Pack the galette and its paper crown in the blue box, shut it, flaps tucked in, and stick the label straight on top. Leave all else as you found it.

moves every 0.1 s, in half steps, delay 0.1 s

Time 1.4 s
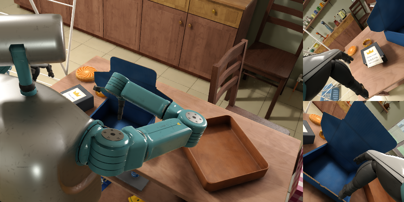C540 R491704479500600500544500590096t515488623i521606624m504606625e542664417 L397704515500600500456500410096t515512623i521394624m504394625e335695460

hold
B501502495
B503507481
B506513464
B510518450
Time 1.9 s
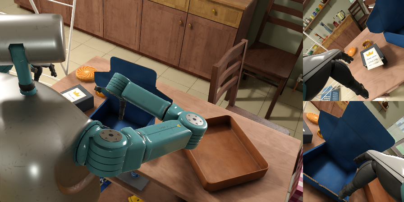C540 R494704478500600500548500588096t515488623i521606624m504606625e542664415 L401704518500600500452500412096t515512623i521394624m504394625e336695464

B512521441
B512522438
B511521442
B509517451
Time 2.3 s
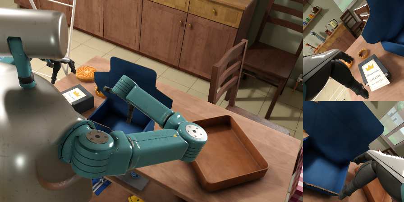C540 R504704473500600500563500578096t515488623i521606624m504606625e540664403 L420704529500600500437500422096t515512623i521394624m504394625e345695486

B506512465
B503506483
hold
hold
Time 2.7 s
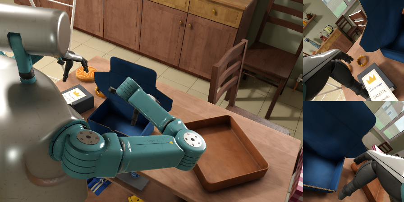C540 R508704470500600500569500572096t515488623i521606624m504606625e538664395 L430704533500600500431500428096t515512623i521394624m504394625e354695499

hold
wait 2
Lt500502500i500497499m500499500
Lt500509496i500490495m500494497
Lt500516491i500483490m500490493
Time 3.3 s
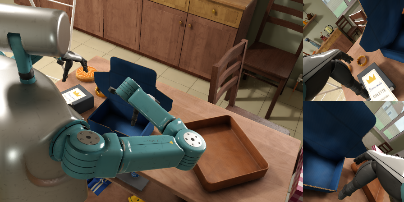C540 R508704469500600500569500572096t515488623i521606624m504606625e538664395 L429704532500600500431500428096t515513623i521394624m504394625e353695499

Lt503520486i500481487m500481487
Lt500516488i500483486m500481486
Lt500510491i500490489
Lt496504496
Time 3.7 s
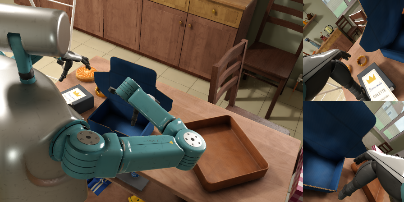C540 R508704470500600500569500572096t515488623i521606624m504606625e538664395 L429704532500600500431500428096t517532611i521376613m504376614e353695499

Lm500498498
Lt500499500i500500501m500501501
L500506517500498500500t501496504i500504504m500505504
L500514540500496500500
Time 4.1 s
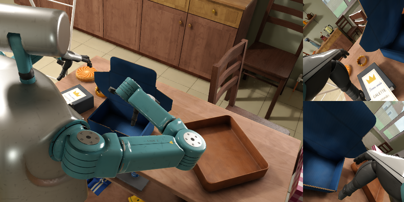C540 R508704470500600500569500572096t515488623i521606624m504606625e538664395 L429704532500600500431500428096t514536607i521371607m504370609e353695499

L502522564501494499500t501496504i500505504m500504503
L503530585501494499500t501500500i500502501m500501500
L504534596501492499500t500501498m500500501
L502536600503490500500t500499500i500501500m500499500
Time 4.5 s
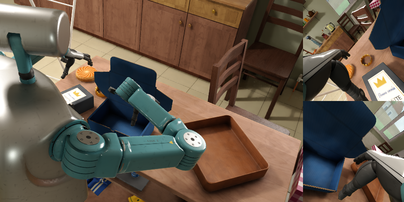C540 R508704470500600500569500572096t515488623i521606624m504606625e538664395 L430709545501600500434501425096t515532611i521376612m504375613e355695500

L502536600504490499500t500497502i500502502m500501501
L502536600503492497500t500494504i500504503m500503501
L502534600503492497500t500502499i500499499m500501500
L504536599504490499500t500502499i500498499
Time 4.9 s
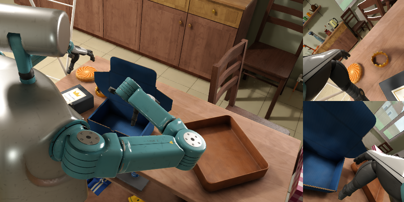C540 R508704470500600500569500572096t515488623i521606624m504606625e538664395 L430716566501600501439502421096t515530612i521378613m504376613e361693505

L504542593503492500500t500502500i500498499m500499500
L502550583503494500500
L503550565
L503546545
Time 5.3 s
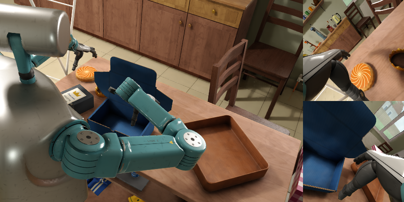C540 R508704470500600500569500572096t515488623i521606624m504606625e538664395 L430725586502600502443502418096t515531612i521376612m504376613e372691510

L502530524
L500512508
hold
hold
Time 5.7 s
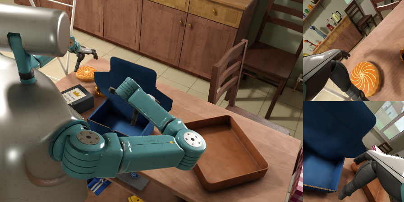C540 R508704470500600500569500572096t515488623i521606624m504606625e538664395 L431732593502600503443503418096t515531612i521376612m504376613e376690512

L501522501
L501542504
L501550504
L500546503t500497501i500503502m500503502
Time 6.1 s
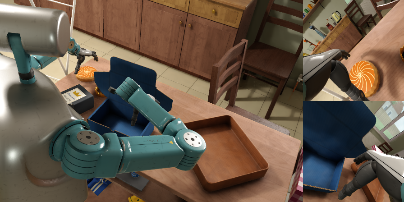C540 R508704470500600500569500572096t515488623i521606624m504606625e538664395 L431736593502600503443503418096t515531612i521376612m504376613e378691511

L500544500t500495503i500505504m500505504
L500538500m500505504
L500524500i500505504m500505504
Li500505504m500505504
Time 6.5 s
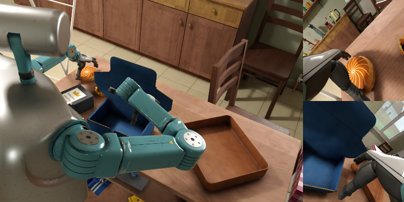C540 R508704470500600500569500572096t515488623i521606624m504606625e538664395 L431746593502600503443503418096t515527615i521380616m504380617e380692510

Lt500499501i500506504m500505504
L500500500t500498501i500507504m500506503
Lt500496502i500507504m500506503
Lt500496502i500502501m500506503
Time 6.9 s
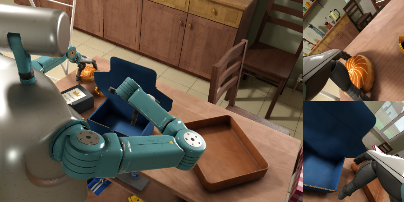C540 R508704470500600500569500572096t515488623i521606624m504606625e538664395 L431747593502600503443503418096t515525616i521386620m504386621e381692510

Lt500495503m500505503
L500502500t500501499m500505502
Lt500499500i500504502m500501500
Lt500495502i500506503m500501500
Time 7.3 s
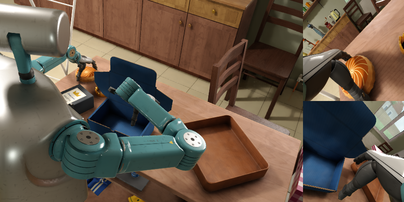C540 R508704469500600500569500572096t515488623i521606624m504606625e538664395 L431747593502600503444504418096t515522618i521388621m504390624e381692510

Lt500490504i500508503m500502500
Lt500490504i500508503
L500494500m500504501
L500478500t499493502i500509503
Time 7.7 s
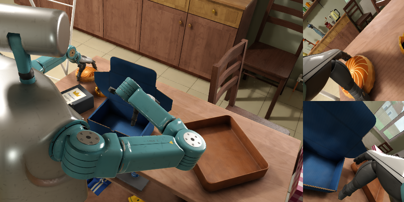C540 R508704469500600500569500572096t515488623i521606624m504606625e538664395 L431747593502600503444503418096t515520619i521389622m504390624e381692510

L499454499
L497430494t499495501
L496416490
L494412483500502500500
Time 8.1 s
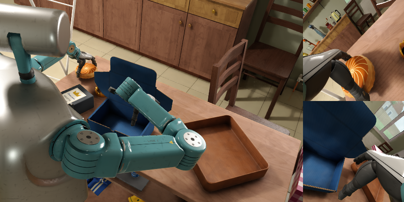C540 R508704470500600500569500572096t515488623i521606624m504606625e538664395 L431738593502600503444503418096t516518619i521389622m504390624e378691511

L491420466500506500500
L490434442499512499500
L488456421499516499500
L485474407500520500500
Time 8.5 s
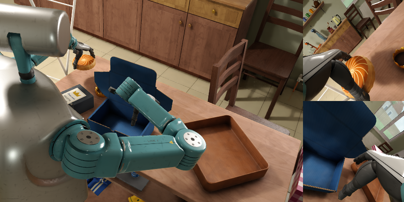C540 R508704470500600500569500572096t515488623i521606624m504606625e538664395 L429722585502600503440504420096t516519619i521389622m504390624e369690510

L484488400499522501500
L484492400497524500500
L485492398499524499500
L485492398500524500500
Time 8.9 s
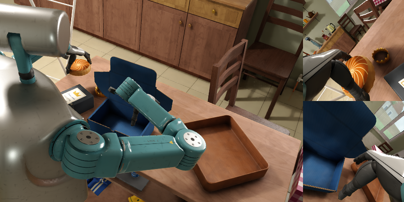C540 R508704470500600500569500572096t515488623i521606624m504606625e538664395 L426718565502600503428504430096t516519619i521389622m504390624e355692502

L486492400499524501500
L489492400497524500500e459504459
L496492398497524500500
L506494400497524500500
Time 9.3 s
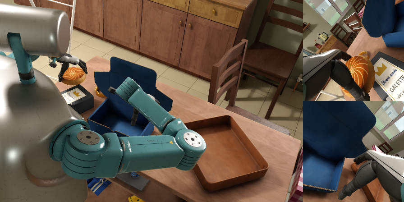C540 R508704470500600500569500572096t515488623i521606624m504606625e538664395 L423716543503600503417504444096t516519619i521389622m504390624e344693494

L522494404500524500500t498496501i500510503m500505500
L536494409500522500500
L550494418497522500500
L562496426497522500500
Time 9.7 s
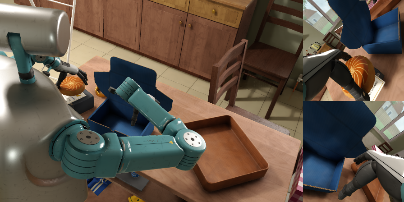C540 R508704470500600500569500572096t515488623i521606624m504606625e538664395 L427715523503600503409504459096t515519619i521390622m504391624e341694489

L573496434499520499500e562528522
L579496443499518499500e581534521
L583496447500518500500
L583498450500518500500
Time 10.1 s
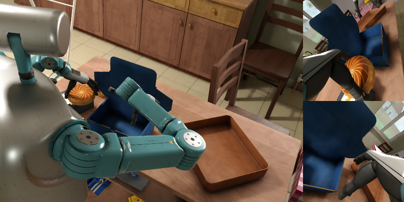C540 R508704470500600500569500572096t515488623i521606624m504606625e538664395 L442715508503600501404504472096t515519619i521390622m504391623e354699494

L583498450499518499500
L583498450499518499500
L575496453500516500500
L562496463500512500500
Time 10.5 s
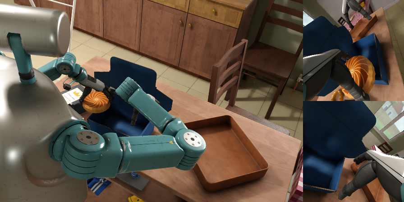C540 R508704470500600500569500572096t515488623i521606624m504606625e538664395 L460714498503600500401503486096t515519619i521390622m504391623e373704496

L541498476499508499500
L517498489
hold
L499498501501500499500
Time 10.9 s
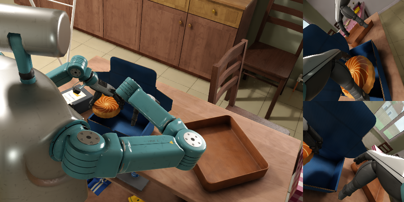C540 R508704470500600500569500572096t515488623i521606624m504606625e538664395 L470714492503600500400503492096t515519619i522390622m504391623e383705496

hold
Lt500496501i499508503m500505501
L513500498500502500500
L538500498500506500500
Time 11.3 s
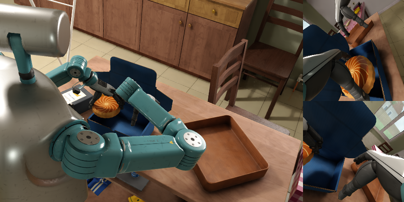C540 R508704470500600500569500572096t515488623i521606624m504606625e538664395 L469714492504600501400504492096t515519619i521390622m504391623e383705496

L564508501500508500500
L579522499500512500500
L568544499500510500500
L537568500
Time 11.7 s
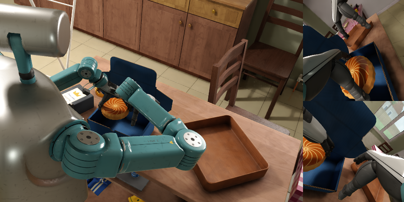C540 R508704470500600500569500572096t515488623i521606624m504606625e538664395 L481717492503600500400503498096t515520619i521390622m504391624e393704496

L511586500
L500590500
L497580500
L499560499
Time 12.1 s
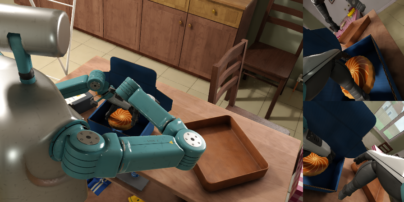C540 R508704470500600500569500572096t515488623i521606624m504606625e538664395 L486733492503600500400503500096t515520619i521390622m504391624e392707492

L500542500
L500532500500502500500
L499524499t499498501i500504502m500502501
L499512499t499500500i500501500m500500501
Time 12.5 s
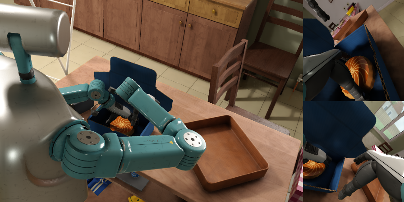C540 R508704470500600500569500572096t515488623i521606624m504606625e538664395 L486744492503600500400503500096t515520619i521390622m504391624e390709489

L500504500t500501499i500499499m500499499
Lt499501499i500498499m500498498
Lt503502499i500498498m500497498
Lt503503499i500495497m500497498
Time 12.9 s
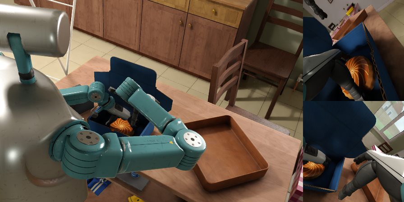C540 R508704469500600500569500572096t515488623i521606624m504606625e538664395 L486746492504600500400504501096t515522617i521388622m504390623e390709489

Lt499508495i500488491m500490493
Lt497509493i500486487m500489492
Lt496505496i500489490
Lt500501499i500497496m500495497
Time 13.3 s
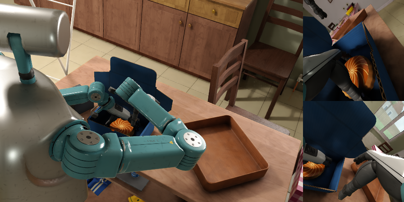C540 R508704470500600500569500572096t515488623i521606624m504606625e538664395 L486746492503600500400503501096t515529614i521379616m504381617e390709489

L500492500t501498501i500501501
L499472499i500503503
L497446497
L497418492i500501501e513492510
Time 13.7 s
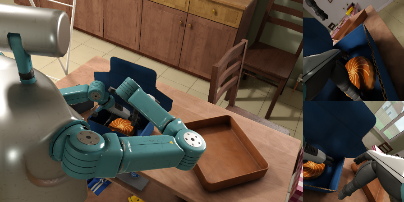C540 R508704470500600500569500572096t515488623i521606624m504606625e538664395 L486743492503600500400503501096t515530612i521376612m504377614e390709489

L493400490
L487394493
L470404502500498500500t500498501i500504503m500504503
L441434520499496499500t500493505i500509507m500509507
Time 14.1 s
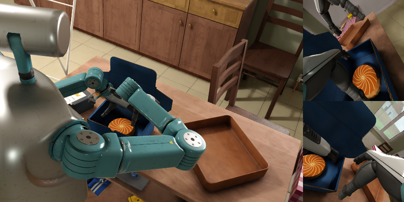C540 R508704469500600500569500572096t515488623i521606624m504606625e538664395 L484724490503600500400503501096t515530612i521377613m504377614e393706493

L417466536499496499500t500490506i500512508m500512508
L404488546500496500500i500513508m500512508
L401498549501496499500t500494503i500513506m500513505
L400502550500496497500t500496503i500512504m500512503
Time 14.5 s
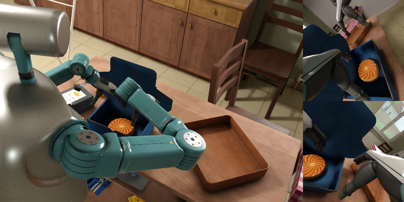C540 R508704470500600500569500572096t515488623i521606624m504606625e538664395 L468714497505600500400505497096t515521618i521389621m504388622e380704498

L400504550499496499500t500495503i500511502m500512501e385474494
L401504549500494500500t500493504i500509501m500511501e390468487
L401502549500494500500t500492503i500510500m500512500e391460482
L400502550500496500500t500488503i500512500m500512500e395454475
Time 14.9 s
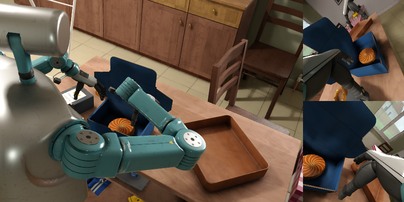C540 R508704470500600500569500572096t515488623i521606624m504606625e538664395 L447715507507600500400507494096t515515622i521403625m504403625e356698497

L404502554501496499500t500490502i500512500m500512500e411458468
L413502566501494499500t500489501i500512500m500512500e433468468
L433504577500492500500t500488500i500512500m500512500e463478483
L471504592500490500500t500490500i500512500m500512500
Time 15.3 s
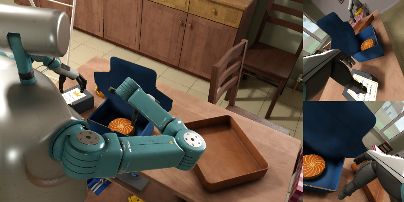C540 R508704469500600500569500572096t515488623i521606624m504606625e538664395 L427715519508600501401508491070t515503625i521417625m504417626e337690490

L512506599500490500500t500490500i500507500m500505500
L547506594500492500500t500490500i500505500m500505500
L567506586500494500500t500490500i500503500m500503500
L574508579503494500500t500490500
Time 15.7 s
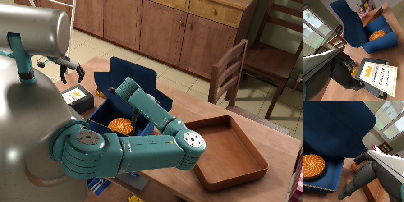C540 R508704470500600500569500572096t515488623i521606624m504606625e538664395 L427716539509600501402509484047t515490625i521428625m504427626e342687498

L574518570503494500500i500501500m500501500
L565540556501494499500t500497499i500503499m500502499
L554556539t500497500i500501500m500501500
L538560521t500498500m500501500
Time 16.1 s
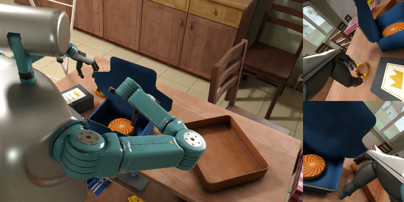C540 R508704470500600500569500572096t515488623i521606624m504606625e538664395 L441721554509600501402509480035t515480625i521431625m504430625e359689507

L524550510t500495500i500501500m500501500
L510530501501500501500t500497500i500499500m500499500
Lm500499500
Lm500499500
